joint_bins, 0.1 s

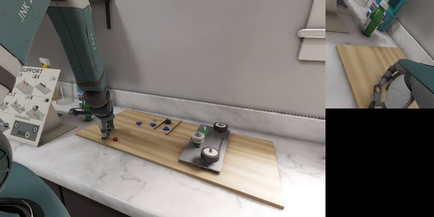R joints -37 33 122 -13 0, 462 318 8, 0 0 -100, 80 60 0, 9, tips 18 29 107, 18 63 108, 6 43 69. Torso joints 689. Base. Camera 83 -232 362, 76 55 -34, 59 -80 3

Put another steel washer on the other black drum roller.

128 127 128 128 128 0 128 128 128 128 128 128 128 128 126 128 128 128 128
